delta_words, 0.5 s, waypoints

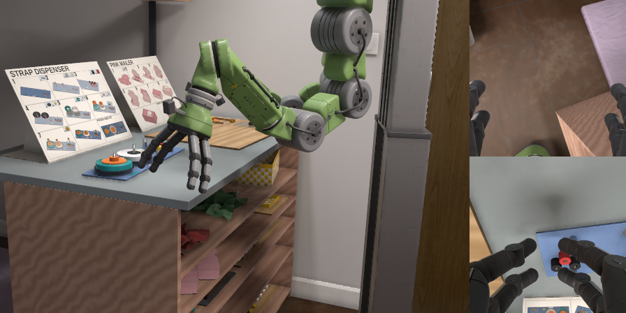R -142 356 1833, -32 94 14, -42 -1 -91, 22, tips 19 -19 147, 18 19 147, -18 19 147, -18 -19 146. L -119 316 1100, -33 91 -26, -75 -8 66, 126, tips 18 74 147, 18 -74 147, -18 -74 147, -18 74 147. Base. Camera 449, 1 24 97, 100 -3 0

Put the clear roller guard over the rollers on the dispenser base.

R right 81 down 6 away 179 cw 33 tipright 1 open 1t500500500i500500500m500500500r500500500 L right 0 B500500500
